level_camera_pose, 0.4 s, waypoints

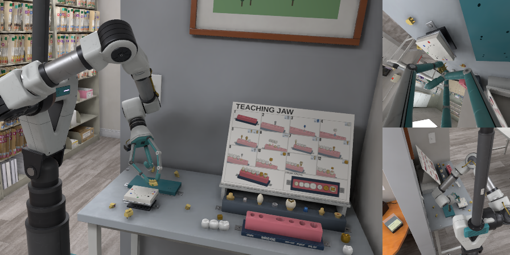R -98 500 1050, 35 66 -66, 90 -5 42, 36, tips 0 -16 200, -34 -20 146, -14 9 201. Camera 579, 2 28 96, 100 -6 0
R475625512535566434590495542036t500500500i500500500m500500500

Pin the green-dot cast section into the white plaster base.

R464627504515558420580540544021t500503499m504496498
